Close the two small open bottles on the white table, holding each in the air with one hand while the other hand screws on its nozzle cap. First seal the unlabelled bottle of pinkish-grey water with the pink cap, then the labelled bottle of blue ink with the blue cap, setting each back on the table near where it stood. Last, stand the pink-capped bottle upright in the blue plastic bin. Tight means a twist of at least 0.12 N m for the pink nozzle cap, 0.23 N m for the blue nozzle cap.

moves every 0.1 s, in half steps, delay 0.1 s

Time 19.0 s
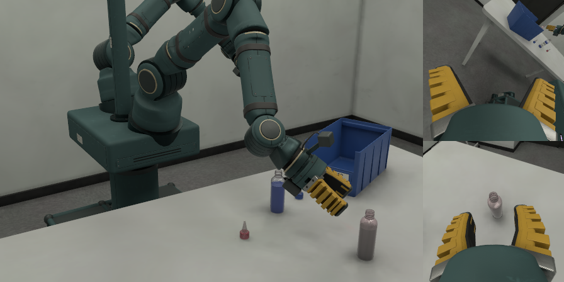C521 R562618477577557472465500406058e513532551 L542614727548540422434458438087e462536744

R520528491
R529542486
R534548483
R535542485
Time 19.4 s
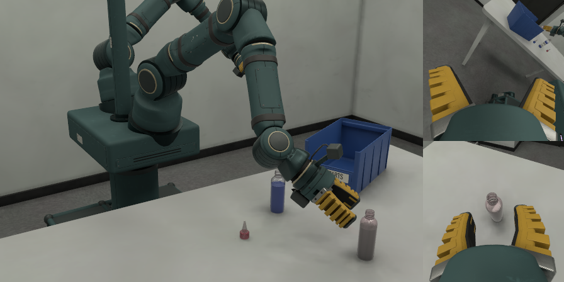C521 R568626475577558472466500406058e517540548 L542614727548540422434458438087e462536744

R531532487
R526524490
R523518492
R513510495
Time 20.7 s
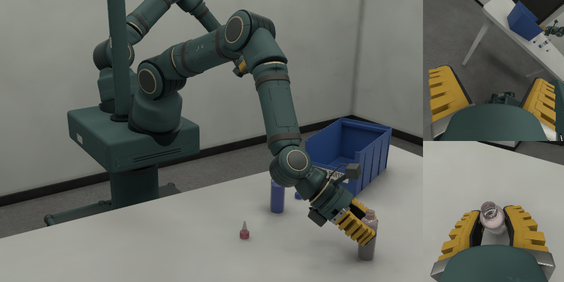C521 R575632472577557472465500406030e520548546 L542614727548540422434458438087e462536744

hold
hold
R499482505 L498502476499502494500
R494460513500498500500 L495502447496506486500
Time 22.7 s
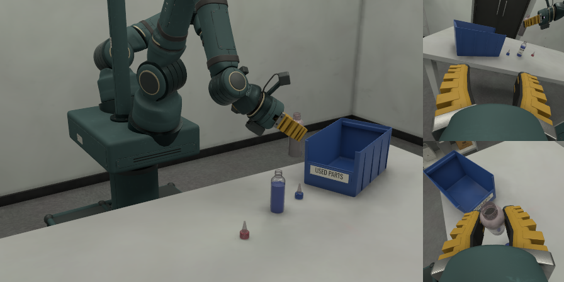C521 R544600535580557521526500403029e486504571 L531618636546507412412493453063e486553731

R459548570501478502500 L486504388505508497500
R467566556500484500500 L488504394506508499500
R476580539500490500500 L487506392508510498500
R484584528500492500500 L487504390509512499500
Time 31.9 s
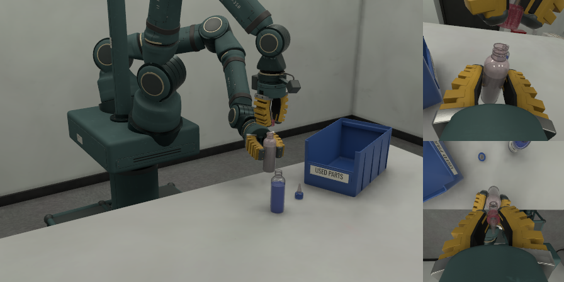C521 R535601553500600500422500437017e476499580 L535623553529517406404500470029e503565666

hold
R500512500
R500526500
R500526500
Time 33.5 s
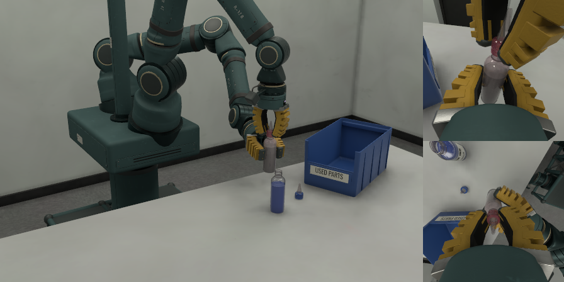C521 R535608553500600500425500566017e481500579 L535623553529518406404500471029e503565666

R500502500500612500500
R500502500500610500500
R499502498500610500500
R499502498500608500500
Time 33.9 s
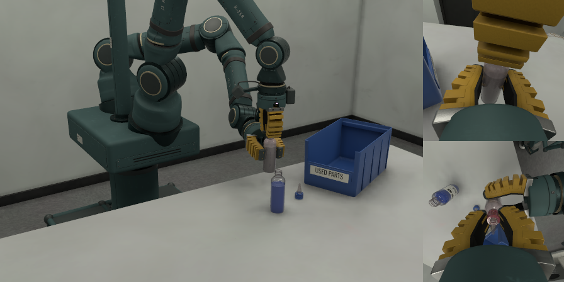C521 R535608553500600500498500600017e481500579 L535623553529518406404500471029e503565666

R500502500500610500500
R500502500500610500500
R499502498500610500500
R499502498500610500500
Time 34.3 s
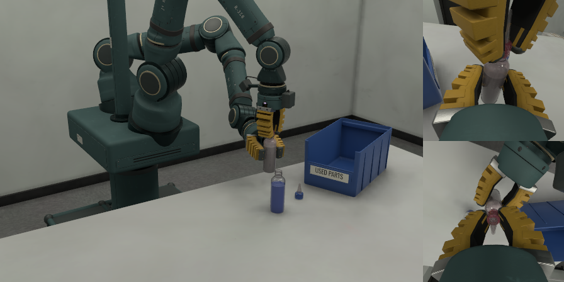C521 R535609553500600500579500561017e481500579 L535623553529518406404500471029e503565666

R499502498500610500500
R498502501500610500500
R498502501499610498500
R498502501500610500500
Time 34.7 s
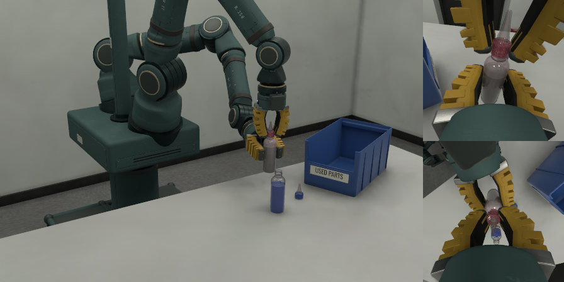C521 R535609553500600500600500494017e481500579 L535623553529517406404500471029e503565666

R499502498500610500500
R499502498500610500500
R500502500500610500500
R500502500500610500500
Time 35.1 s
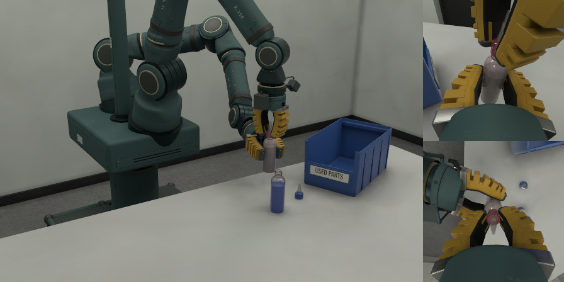C521 R535609553500600500563500423017e482500579 L535623553529517406404500471029e503565666

R500502500500608500500
R500502500500592500500
R498502501500572500500
R500502500500540500500
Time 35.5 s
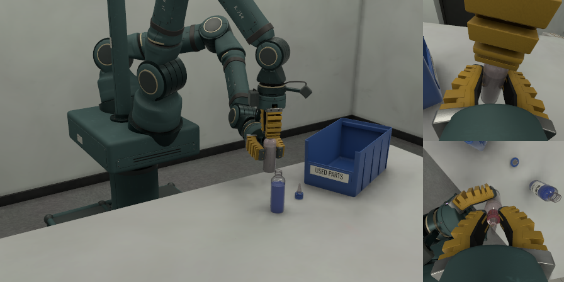C521 R535609553500600500500500400017e482500579 L535623553529517406404500471029e503565666

hold
hold
hold
R498502501500500500514
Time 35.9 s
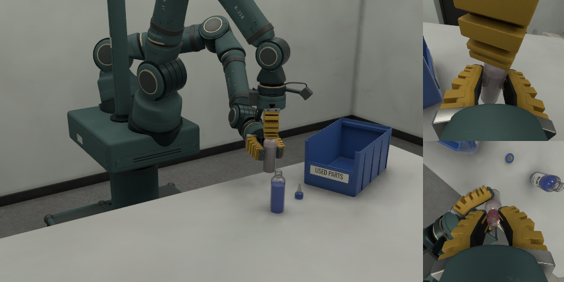C521 R535609553500600500494500400017e482500579 L535623553529517406404500471029e503565666

hold
R500502500500498500500
hold
R500498500500484500500
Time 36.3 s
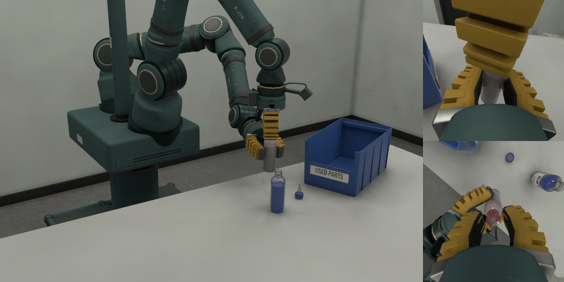C521 R535609553500600500494500400032e482500579 L535623554529517406404500470029e503565666

R500498500500460500500
R500500500500432500500
R500500500500408500500
R500500500500398500500
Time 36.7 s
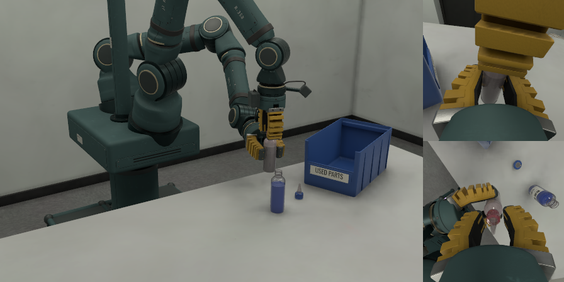C521 R535609553500600500540500408032e482500579 L535623553529517406404500470029e503565666

R500498500500392500500
R500500500500394500500
R500500500500392500500
R500500500500394500500
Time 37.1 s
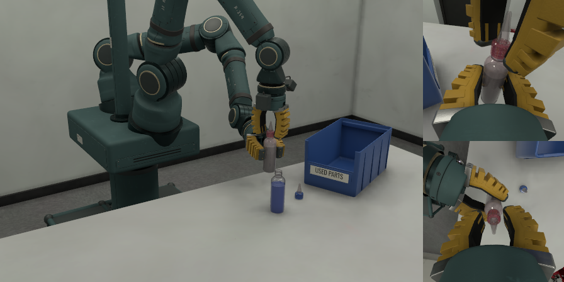C521 R535609553500600500597500475032e481500579 L535623553529517406404500471029e503565666

R500498500500392500500
R500498500500394500500
R500500500500394500500
R500500500500392500500
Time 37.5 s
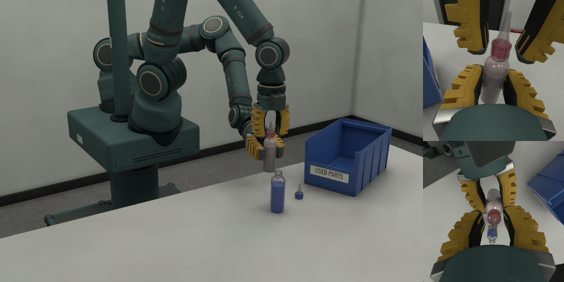C521 R535609553500600500585500553032e481500578 L535623553529517406404500471029e503565666

R500500500500394500500
R500500500500392500500
R500500500500392500500
R500500500500394500500
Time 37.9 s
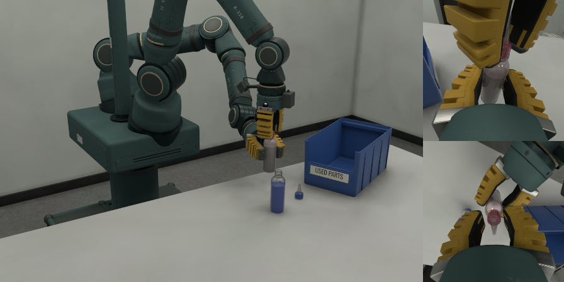C521 R535609553500600500521500598032e481500578 L535623553529517406404500471029e503565666

R500498500500394500500
R500498500500392500500
R500500500500392500500
R500500500498392501500
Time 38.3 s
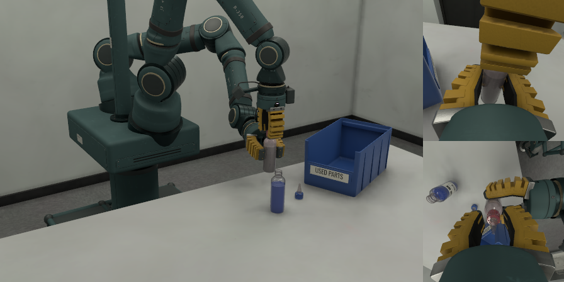C521 R535609553500600500453500588032e480500578 L535623553529517406404500471029e503565666

R500500500500390500500
R500500500500392500500
R500500500500394500500
R500498500500404500500
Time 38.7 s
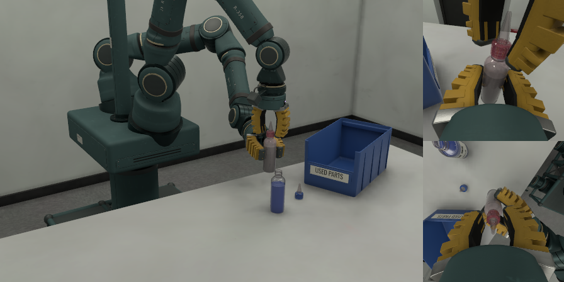C521 R535609553500600500403500526032e480500577 L535623553529517406404500471029e503565666

R500498500500422500500
R500500500500446500468
R500500500500474500500
hold
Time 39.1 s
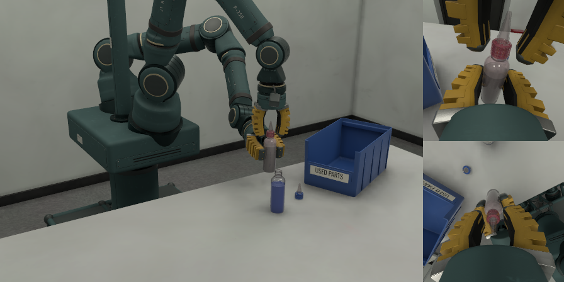C521 R535608553500600500401500485032e480500577 L535623553529517406404500471029e503565666

hold
hold
hold
hold
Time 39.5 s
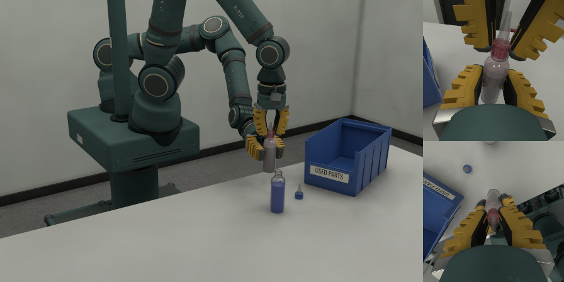C521 R535608553500600500401500485014e480500577 L535623553529518406404500471029e503566666

hold
R500502500500514500500
R500504500500538500500
R500504500500564500500
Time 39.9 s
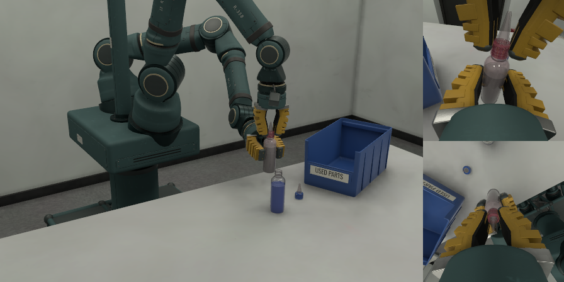C521 R535608553500600500400500497013e480500577 L535623553529518406404500471029e503566666

R500504500500588500500
R500504500500600500500
R500504500500602500500
R500504500500602500500
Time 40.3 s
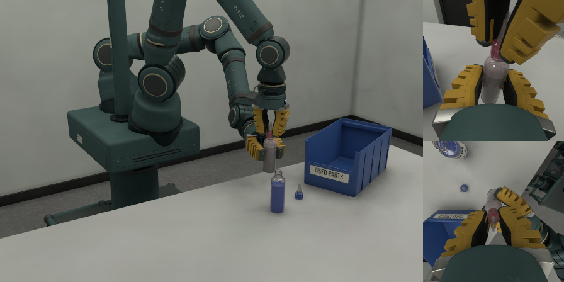C521 R535608553500600500422500562013e480500577 L535623553529518406404500471029e503566666

R498504501500602500500
R498504501500604500500
R500504500500602500500
R500504500500602500500 L500498500
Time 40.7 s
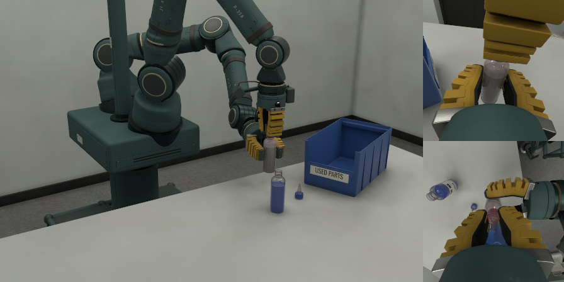C521 R535608553500600500486500599013e480500578 L535623553529517406404500471029e503566666

R500504500500602500500
R499504498500604500500
R500504500500602500500
R500504500500602500500
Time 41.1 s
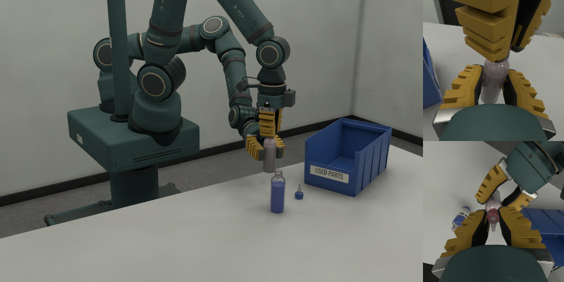C521 R535608553500600500558500581013e480500578 L535623553529517406404500471029e503566666

R500504500500602500500
R500504500500604500500
R500504500500604500500
R500504500500604500500
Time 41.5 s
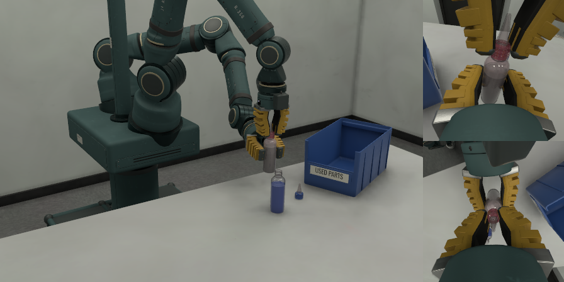C521 R535608553500600500600500509013e481500578 L535623553529517406404500471029e503566666

R500504500500602500500
R500504500500600500500
R497504499500594500500e507498508
R498504501500584500500
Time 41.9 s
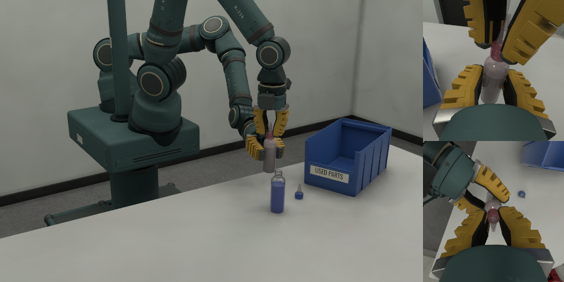C521 R535608553500600501586500450013e481500579 L535623553529518406404500471029e503566666

R500504500500574500500
R500504500500562500500
R499504498500552500500
R500504500500538500500
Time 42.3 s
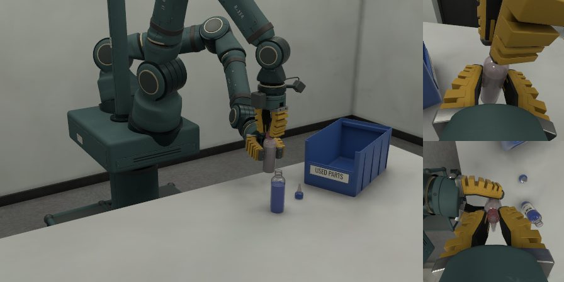C521 R535608553500600500556500417013e481500579 L535623553528518406404500472030e504566666

R500504500500520500500
hold
hold
R499504498498514501500
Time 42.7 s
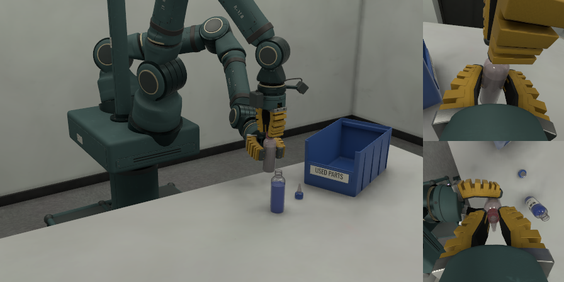C521 R535608553500600501548501412013e482500579 L535623553528518406404499471030e503566666

R499504498498524501500
R501504497500528500500
R502504499499526498500
R502504499497518499500
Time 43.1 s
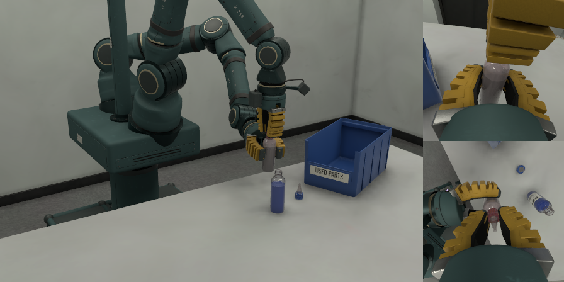C521 R535609553500600501534501406013e482500579 L535623553528517406404500471029e503566666

hold
hold
R499504498500504500510
R499504498500504500506
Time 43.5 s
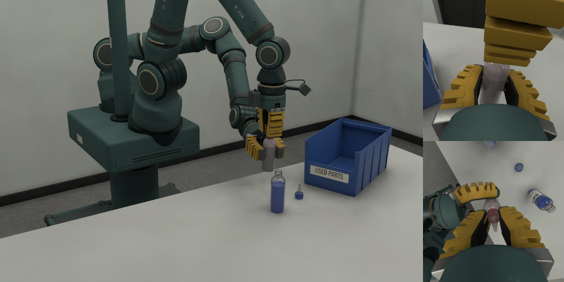C521 R535609553500600500532500405013e482500579 L535623553528517406404500471029e503566666

hold
hold
R500502500 L498500501500498500533
hold
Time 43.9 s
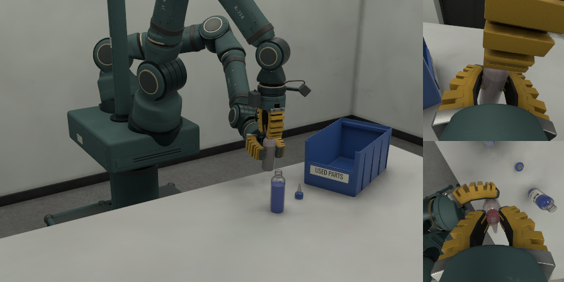C521 R535609553499600500531500405018e482500579 L535623553529517406405499470029e503565666

hold
hold
R502500499500500500495
hold
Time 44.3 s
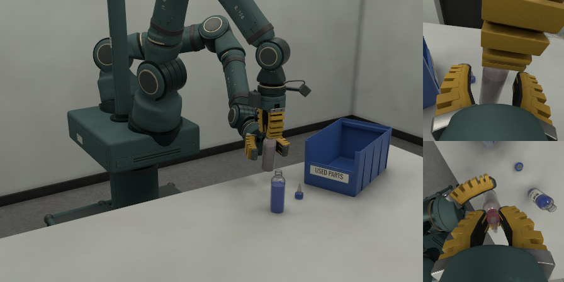C521 R535609553500600500530500405017e482500579 L535623553529517406405500470063e503565666

R501498497
R509494483
R520488466
R534482446500492500500
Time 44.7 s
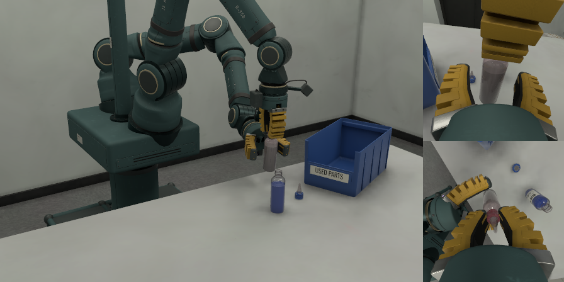C521 R537608549500600500531500405017e483501578 L535623553529517406405500470064e503565666

R544480433499484498500
R557482423499470498500
R565486421500458500500
R561492414500452500500
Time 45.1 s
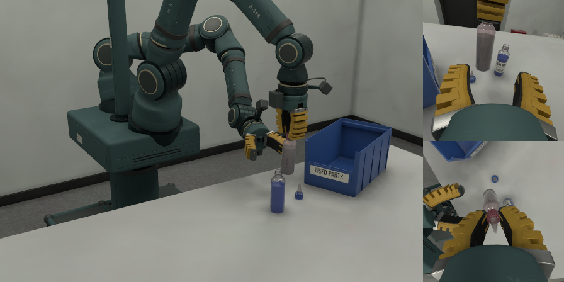C521 R551603531500600501554501416017e492506571 L535623553529517406405500470064e503565666

R553498407499448498500 L501500497
R541504403499448498500 L497500488
R535506397500446500500 L495498475500498500500
R532510396500446500500 L494498466500496500500
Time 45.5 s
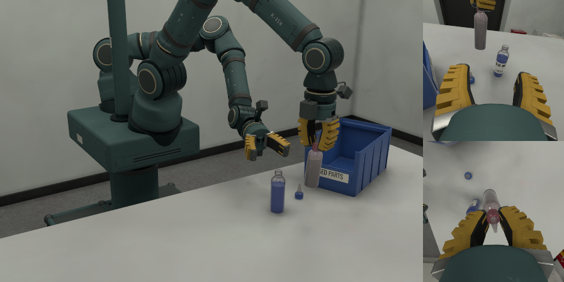C521 R559604512500600501579501439017e503516561 L535623551530517406405500470064e503565663

R532510396499446498500e531568438 L493498465502494499500
R532514399497446499500e528576436 L492498463500494500500
R532522399497448499500 L491496461500494500500
R534534407499456498500 L491498461500494500500
